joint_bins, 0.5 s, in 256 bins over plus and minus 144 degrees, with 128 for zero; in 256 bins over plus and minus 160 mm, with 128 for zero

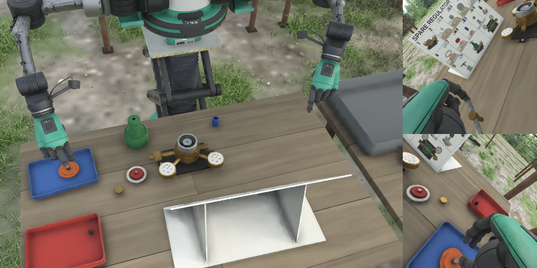R joints 97 95 -92 102 93 -50 -5, 481 -473 88, -1 1 -100, 98 18 0, 20, tips 15 29 124, 24 64 125, 6 64 125, -10 40 67, -21 39 60. L joints 74 78 -57 110 91 -63 -5, 504 288 142, -1 0 -100, -82 58 1, 43, tips 15 -8 125, 15 -85 125, 6 -45 63, -10 -43 56, -22 -42 51. Torso joints 226. Base. Camera 1217 -322 982, -61 21 -76, 29 96 4

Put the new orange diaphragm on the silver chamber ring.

127 128 126 127 128 132 127 53 128 128 128 128 128 128 128 128 128 128 128 128 128 128 128 128 128 128 128 128 128 128 73 128 128 128 128 128 128 128 128 128 128 128 128 128 128 128 129 128 128 128
